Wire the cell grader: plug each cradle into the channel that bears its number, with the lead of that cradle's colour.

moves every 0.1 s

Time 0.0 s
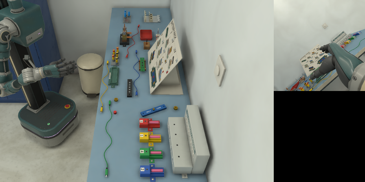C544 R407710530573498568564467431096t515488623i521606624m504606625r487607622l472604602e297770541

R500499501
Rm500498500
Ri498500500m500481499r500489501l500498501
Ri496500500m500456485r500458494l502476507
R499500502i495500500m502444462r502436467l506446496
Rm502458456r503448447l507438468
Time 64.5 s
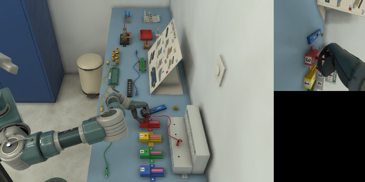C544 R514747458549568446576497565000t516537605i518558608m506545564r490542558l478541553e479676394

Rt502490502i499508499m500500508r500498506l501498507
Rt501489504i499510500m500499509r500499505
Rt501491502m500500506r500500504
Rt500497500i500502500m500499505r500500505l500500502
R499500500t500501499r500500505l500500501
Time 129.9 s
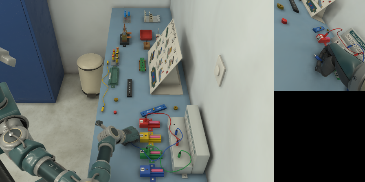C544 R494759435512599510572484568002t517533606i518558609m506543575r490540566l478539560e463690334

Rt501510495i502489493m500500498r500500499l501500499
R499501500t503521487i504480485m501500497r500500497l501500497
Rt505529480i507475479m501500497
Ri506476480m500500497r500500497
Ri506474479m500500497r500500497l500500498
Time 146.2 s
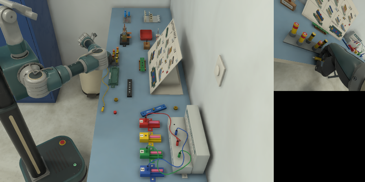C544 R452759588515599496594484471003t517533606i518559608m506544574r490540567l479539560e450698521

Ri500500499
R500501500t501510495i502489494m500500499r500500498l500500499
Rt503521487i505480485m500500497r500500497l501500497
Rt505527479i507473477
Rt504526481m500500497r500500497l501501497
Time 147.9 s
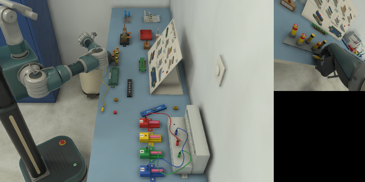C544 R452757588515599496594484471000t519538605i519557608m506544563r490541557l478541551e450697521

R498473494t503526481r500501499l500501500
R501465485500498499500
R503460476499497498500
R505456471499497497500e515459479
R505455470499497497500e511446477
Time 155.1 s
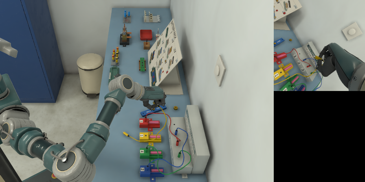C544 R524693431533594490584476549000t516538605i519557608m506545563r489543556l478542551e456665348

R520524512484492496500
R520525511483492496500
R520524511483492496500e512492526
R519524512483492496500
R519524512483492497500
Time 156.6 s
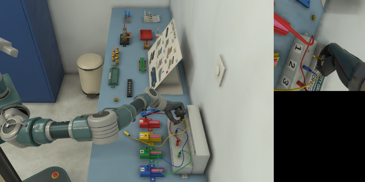C544 R554733444557561445559516579000t518538605i519557608m506545563r489543556l478542551e472668386

R500506500
hold
R498499500
hold
hold
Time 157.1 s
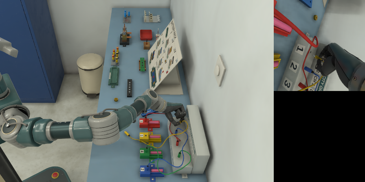C544 R555735444557561445559516579000t519538605i519557608m506545563r489543556l478542551e472669386

hold
hold
R499502503
R498505506501500500500
R497506505
R497504502
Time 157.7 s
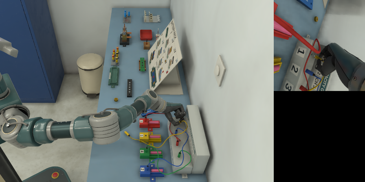C544 R555737445557561445559515579000t519538605i519557608m506545563r489543556l478542551e473670387

R497503501
R496503501
R495503501
R494503501500499500500
R492502502502499499500
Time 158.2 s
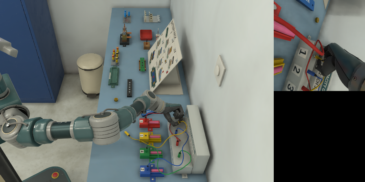C544 R553738445558561446559515579000t518538605i519557608m506545563r489543556l478542551e473670387

R489501503505500499500
R487501504506500499500
R487501505506500499500
Ri508471473
R493503503501499501500
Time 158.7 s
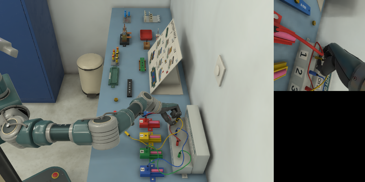C544 R550737447559564451560506580000t518538606i518558608m506545563r489543556l478542551e472671383

hold
hold
hold
hold
hold
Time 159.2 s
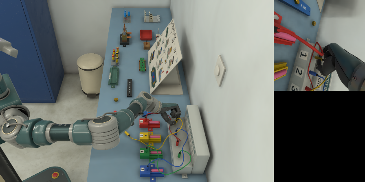C544 R550737447559564452559506580000t517538606i518558608m506545563r489543556l478542551e472671383

R493505502502499500500
R492506503504499500500
R493506501504500500500
R494507500504500500500t505526478i508470475
R495509500503500500500
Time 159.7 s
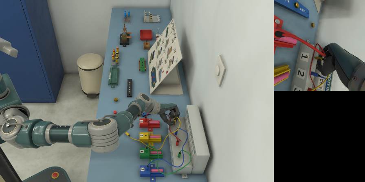C544 R549739448560566456559500581000t517539606i518559608m506545563r489543556l478542551e472672381

R497511499502500500500
R498512498e501503501
R499513498
R498513499
Re501510497
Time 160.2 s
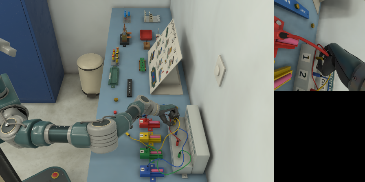C544 R549740447561567457559497580000t516539605i518560609m506545563r489543556l478542551e472673380

R497510499
hold
hold
R499504500t505522482i507471478m500500501l500499501
R501499501t504511493i504483489m500499505r501498504l501498502
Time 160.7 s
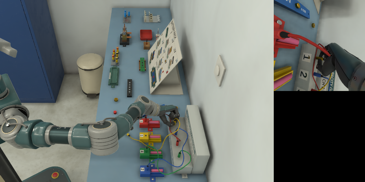C544 R549740447560567457559498580000t516539605i518559608m506545563r489543556l478542551e473674380

R502498501t502496501i501500498m500499509r501496506l501499505
Rt501490501i499507499m500501508r500498505l501499505
Rt500489502i499510500m500500506r500499504
Rt500490502m500499505r500500504
Rt500497500i500502500m500499505r500500504l500500502
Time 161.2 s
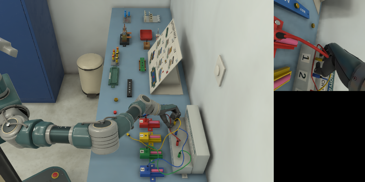C544 R549740448560567457559498581014t517526607i517567607m506543572r490540564l478540557e473674380

R499500499m500500504r500500504
R496498501t500502499i500499500m500501504r500501503l500500502
R493495503r500501503
R490486506r500501501l500499501
R487477508501500500500m500500499r500500499
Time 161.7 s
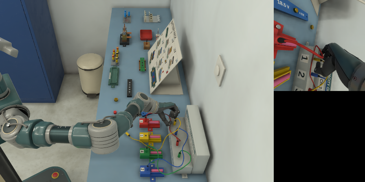C544 R547736449560567457559498581012t518528606i517567607m506544577r490541568l478540559e472672380

R483468507503500502500m500500498
R480463504506500504500l501500500
R475464500511501505500
R471470497514502507500
R467480496515501508500
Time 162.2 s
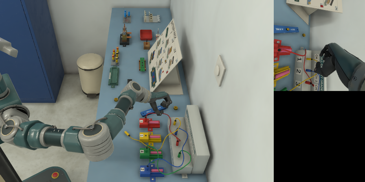C544 R534719450553579470561489579012t517528606i517566607m506544575r490540566l479539559e468666370

R464489496515501508500
R462498495515501508500
R462504495516502508500e489511472
R466514496516502508500
R470522497515501508500
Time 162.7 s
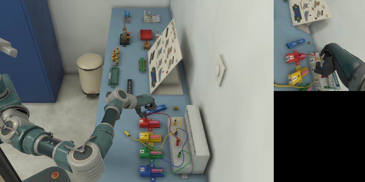C544 R514722449540591494565476572012t517528606i517566607m506544575r490540566l479539559e462671354

R475529497515501508500
R479533497516501508500
R482533496514501508500
R486529495512501506500
R490521496509500504500
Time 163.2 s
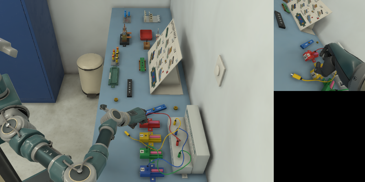C544 R504739447528594518570468563012t517528606i517566607m506544575r490540566l479539559e458683344

R493515497506500503500
R496507498503500502500
R498502500501500501500
hold
hold
R492506498498500502500
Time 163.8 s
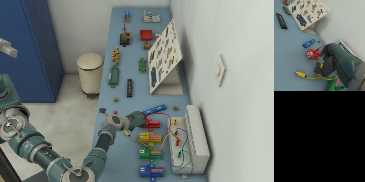C544 R503742447525594522571467562012t517528606i517566607m506544575r490540566l479539559e456685342

R484514496496500505500
R477522494493500507500
R474527493492500508500
R480526495494500507500
R488521497496500504500
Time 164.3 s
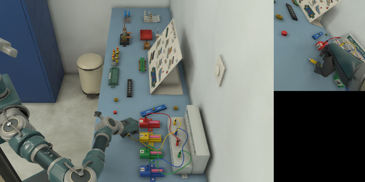C544 R493754443514598512574482564012t517528606i517566607m506544575r490540566l479539559e457687343

R495514499
R498508500
R499504501
R498503501
R499502500
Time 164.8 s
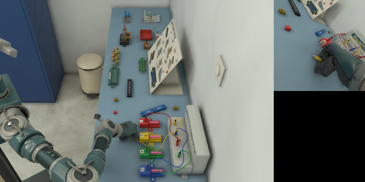C544 R491759443512599510574484565012t517528606i517566607m506544575r490540566l479539559e458688344

hold
hold
Rt500504501i500495500
R499501500
hold
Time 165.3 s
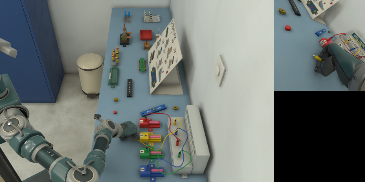C544 R491759443512599510575484565008t517531606i518563608m506544575r490540566l479539559e458688344

Ri501495500
R499500500t501502500i501495500
Ri501495500
Rt500503500i500495500
Rt500500501i499500500
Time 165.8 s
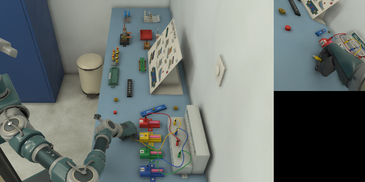C544 R491759443512599510575484565001t517534606i518557608m506544575r490540566l479539559e458688344

Rt501510495i502490494m500500498r500500498l500500499
Rt503521487i505480485m500500497r500500497l500500497
R499501501t505528479i507474478m500500497
Rt504526481i506475478m500500497r500500497
Rt505528480i507473477m500500497r500500497l501501498
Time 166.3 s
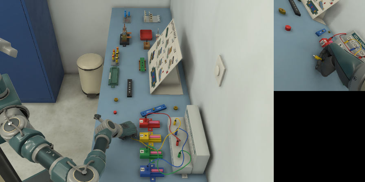C544 R491759443512599510574484565000t518537605i519556607m507544571r490540563l479539556e458688344

R499500500t504527481i507473478m500500497r500500497l501501498
Rm500500497r500500497l501501498
Ri507473477m500500497r500500497l500500498
R499501500
Rm500500497r500501497l500500498
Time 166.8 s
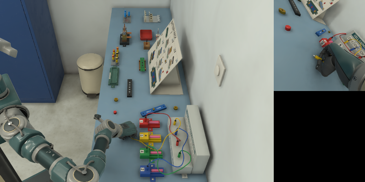C544 R491759443512599510575484565000t517537605i519557608m507544566r491540559l479540553e458688344

hold
hold
Rm500501498r499501499l500501499
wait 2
R499495500i507472476r500501499
R499489500
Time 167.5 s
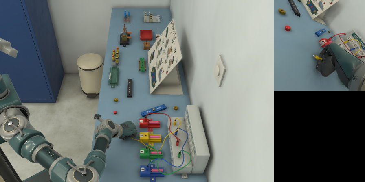C544 R491758443512599510575484565000t517537605i519557608m507545563r490542556l478541551e458688344

R499482500499499499500
R500477500497500498500
R503475500492500496500
R506475500487500494500
R507476499484500493500
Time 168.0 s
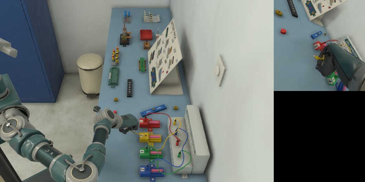C544 R493747442518598499574487566000t517537605i519557608m507545563r490542556l478541551e459684345

R508477498483501493500
R510479497482501492500e511480520
R512482497482501492500
R514485497483500492500
R516489495483500492500
